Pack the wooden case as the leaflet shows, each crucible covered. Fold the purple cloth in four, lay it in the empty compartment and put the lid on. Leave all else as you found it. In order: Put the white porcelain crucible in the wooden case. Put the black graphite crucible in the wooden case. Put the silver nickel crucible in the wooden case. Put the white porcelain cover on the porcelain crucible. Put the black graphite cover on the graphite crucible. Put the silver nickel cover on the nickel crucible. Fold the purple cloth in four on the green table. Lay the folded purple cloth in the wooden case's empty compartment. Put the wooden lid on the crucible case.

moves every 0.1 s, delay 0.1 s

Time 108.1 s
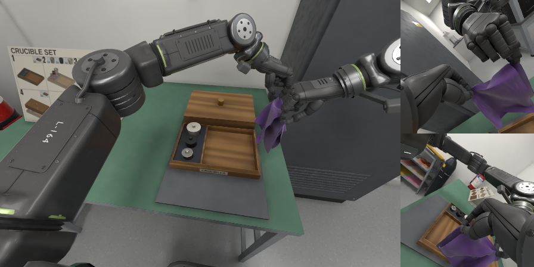C545 R552564326474596504405474517000t513533603i514545604m506538552r491536547l482535543e622544260 L556564352526597497404526510000t513464603i513452604m506462552r492464547l482465543e460537319

hold
hold
hold
hold
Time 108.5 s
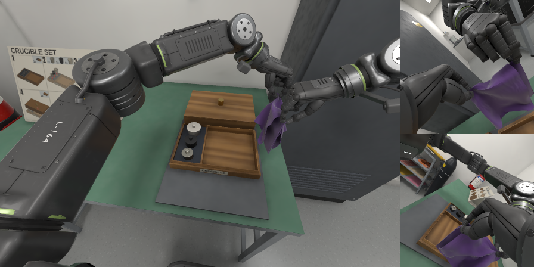C545 R552564326474596505405474517000t513533603i514545604m506538552r491536547l482535543e622544260 L556564352526597497404526510000t513464603i513452604m506462552r492464547l482465543e460537319

R500510499500501498500 L501510498500500501500
R502523499499501496500 L503523498501501503500
R502538499499501494500 L504538498501501505500
R500546500499500492500 L502547499501500507500
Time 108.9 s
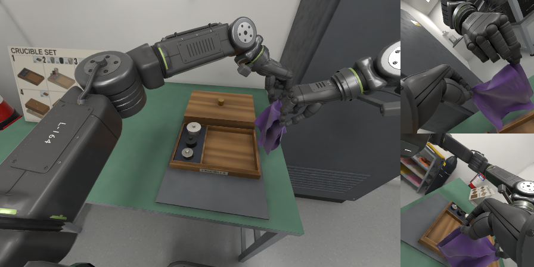C545 R553567326476597504405475517000t513533603i514545604m506538552r491536547l482535543e622544260 L557567352524597497404525510000t513464603i513452604m506462552r492464547l482465543e461538319

R492549501499500492500e497508509 L495549500501500509500e505514500
R482546501499500491500 L485546500501500509500
R469539503499500492500 L471539503501500508500
R459532504499500493500 L461533504501500507500
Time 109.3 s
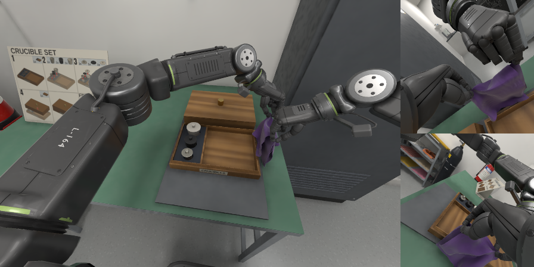C545 R551584326485599503403484518000t513533603i514545604m506538552r491536547l482535543e621547262 L555583352515599498402515511000t513464603i513452604m506462552r492464547l482465543e462543319

R454527506499500494500 L455529506501500506500
R453524506499500494500e475497536 L454525506501500506500
R454523505500500495500 L455523505500500505500e469504501
R455521505500500495500 L456522504500500505500
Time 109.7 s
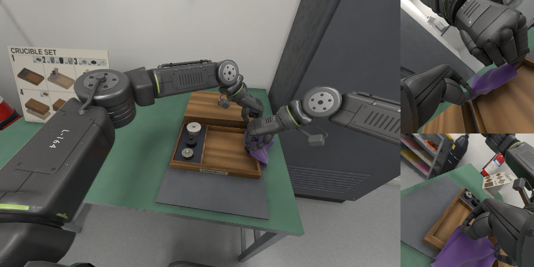C545 R537594328493600501402493518000t513533603i514545604m506538552r491536547l482535543e615548273 L541594355508600500401508511000t513464603i513452604m506462552r492464547l482465543e452547321

R460519504 L461519504500500504500
R465517504500501497500 L465517504500500504500
R469515503 L470515504
R472514503 L472514503
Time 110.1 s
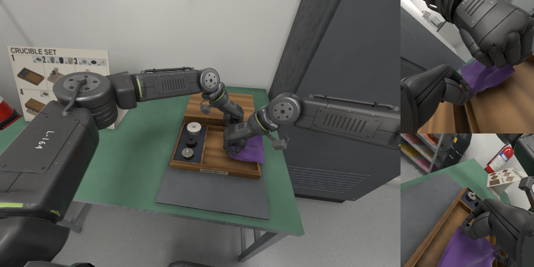C545 R524602330498600500402498518000t513533603i514545604m506538552r491536547l482535543e606547284 L528602356503600500401503511000t513464603i513452604m506462552r492464547l482465543e443548321

R474513503500500499500 L474513503500500502500
R477511502 L477512502
R484507501 L484507501
L492503500
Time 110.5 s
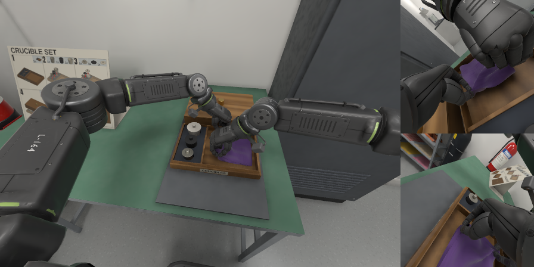C545 R515606331499600500402499518000t513533603i514545604m506538552r491536547l482535543e599549290 L519606358501600500401501511000t513464603i513452604m506462552r492464547l482465543e436551320

hold
hold
hold
R500500499
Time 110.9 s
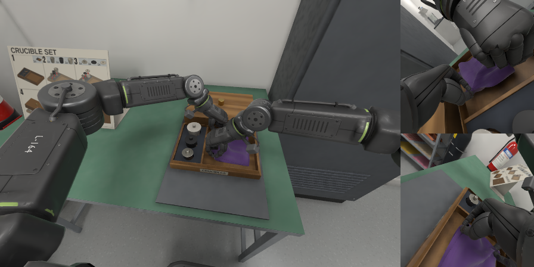C545 R512607332500600500402500518000t513533603i514545604m506538552r491536547l482535543e597549291 L516608358500600500401500511000t513464603i514452604m506462552r492464547l482465543e435551320

hold
R501500499 L501499499
hold
hold
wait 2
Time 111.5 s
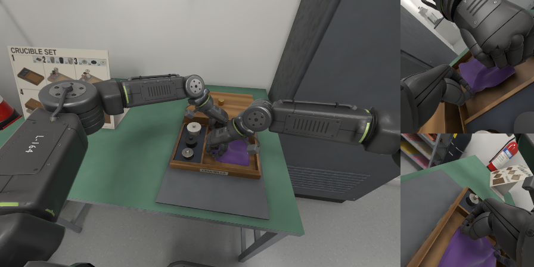C545 R513608332500600500402500518000t513533603i514545604m506538552r491536547l482535543e598549291 L517608358500600500401500511000t513464603i514452604m506462552r492464547l482465543e435551320

Rt501506498i501495498m500500501l500500501 Lt501495498i501506498m500500501r500500501
Rt501499499i500502500m500500503r500500502l501499503 Lt500503500i500499500m500500503l501501503
R500500499t500490501i499511502m500499508r500497505l501498506 Lt500512501i499492501m500501507r500501505l501502505
Rt500488501i499513501m500499505r500498507l500499504 Lt500515502i499490502r500502507l501502506
Ri499511501
Rm500500502r500500504l500500501 Li500496500m500500502r500501504l500501502
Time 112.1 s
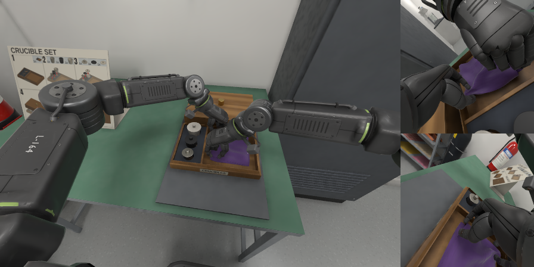C545 R513608332500600500402500518010t513523604i513555605m506537559r492534553l482533548e598549291 L517608358500600500401500511010t513476604i513444605m506463559r492466553l482467548e435551320

Rr500500502l500500501 Lm500500502l500500501
Rl500500501
Rm500500502l500500501 Lm500500502
hold
R500494499e498495501 L500495499
R500485499 L500485499
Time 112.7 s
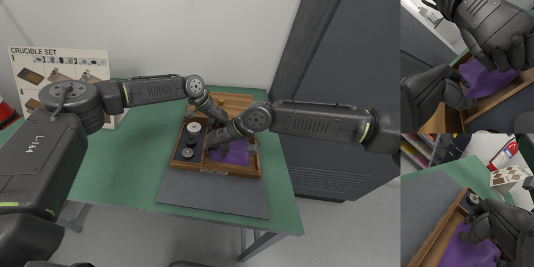C545 R513608332500600500402500518015t513520604i513559605m506536562r492534556l482533549e598549291 L517608358500600500401500511015t513480605i513441605m506464562r492467555l482467550e435551320

R500475499 L500475499e501484499
R500467498 L500467498e501481499
R500466498 L500466498
R499469499 L500469498
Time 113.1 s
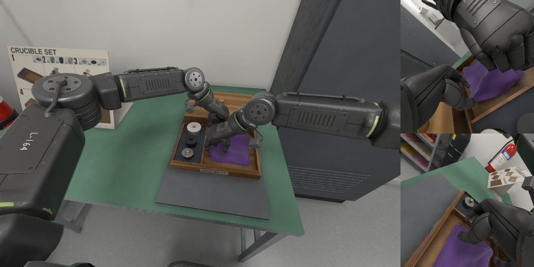C545 R513602332499600500402499518015t513520604i513559605m506536562r492534556l482533549e598545290 L517602358500600500401500511015t513480605i513441605m506464562r492467555l482467550e435547320

R499478499 L499478499
L499487499
R500495499
hold
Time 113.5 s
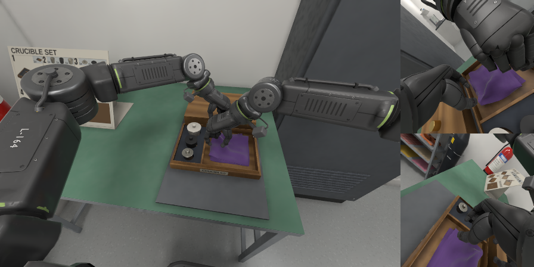C545 R513593332500600500402500518015t513520604i513559605m506536562r492534556l482533549e598542289 L517592358500600500401500511015t513480605i513441605m506464562r492467555l482467550e434543319

L500500499
hold
Lt500501500i500499501m500500501
Lt500507501i501491502m499499510
Lt500518501i503481501m498491527
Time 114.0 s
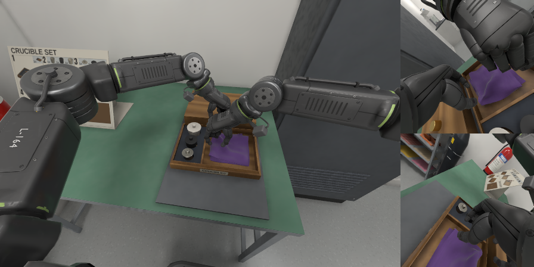C545 R513592332500600500402500518015t513520604i513559605m506536562r492534556l482533549e598542289 L517592358500600500401500511016t513481605i513440606m506464563r492467555l482467550e434543319

Lt500525499i506475499m498465539
Lt500523497i505481498m500454532
Li504488497m502462515
Lm502476502
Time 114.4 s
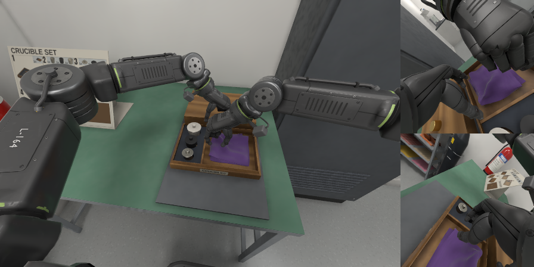C545 R513592332500600500402500518015t513520604i513559605m506536562r492534556l482533549e598542289 L517592358500600500401500511074t512506604i518414605m504426606r492467555l482467550e434543319

Li501498499
hold
hold
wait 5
R506498497500502500500 L500498503501497499500t500490502i500503500m500505500
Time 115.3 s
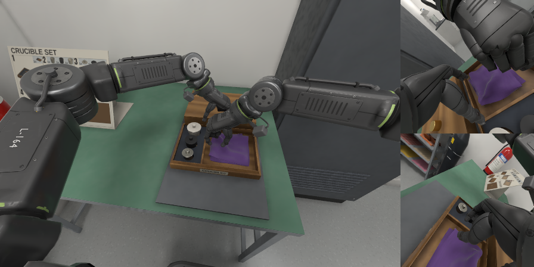C545 R513592332500600500402500518015t513520604i513559605m506536562r492534556l482533549e598542289 L517592358500600500401500511080t512510603i519414605m505411605r492467555l482467550e434543319

R513496494500504500500 L500497507501493499500t500484502i500509500m500510500
R520494491500506500500 L499495513501487498500t500484501i500509500m500511500
R524493489500508500500e520492481 L499494517501483498500t500489500m500511500
R528492488500509499500 L499493521501481497500t500491500i501507499m500512500
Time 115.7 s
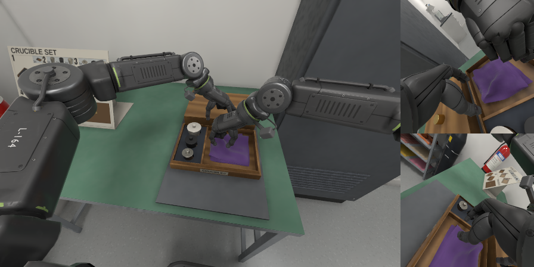C545 R518591330499600500403499523015t513520604i513559605m506536562r492534556l482533549e601541287 L517591361502600500400502501059t513495605i519424606m505421605r492467555l482467550e434543319

R532491487500510499500 L499492523501479497500i501509500m500511500e503490499
R535490486500511500500 L499492523501478497500t500492500i500499500m500500499
R537489485500512500500 L499492523501478497500t500499500i500500499m500501500
R538489484500512500500 L499492523501478497500t500501500i500501500m500501500
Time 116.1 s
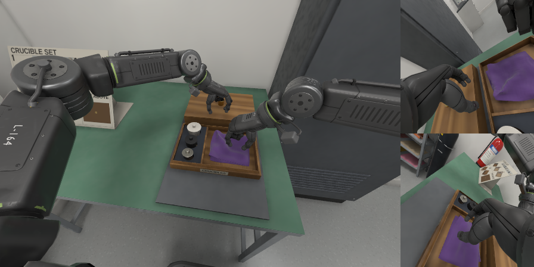C545 R529588326500600500406499535015t513520604i513559605m506536562r492534556l482533549e610538277 L517589370505600502403505476044t513486605i520429606m505430605r492467555l482467550e434539319

R538490484500512499500 L499494523501478497500t500498500i500505500m500505500r500500499
R537490484499512499500 L500495524501478498500t500501500i500502500m500502500r499500500
R537490484499512500500 L502497524501478498500t500498500m500501500
R538489484500512500500e518503461 L504500524502478498500t500502500i500501500
